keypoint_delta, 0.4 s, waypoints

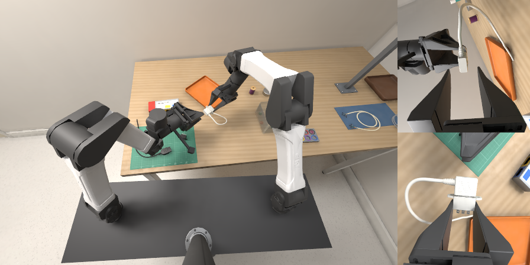R 59 560 436, -41 90 -13, -65 -19 73, 29. L 6 557 383, 71 14 69, -26 96 8, 40. Camera 688, 0 87 48, 100 0 0

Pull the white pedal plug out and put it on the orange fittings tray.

R500500500494498507507502493 L528508528503497496499510499
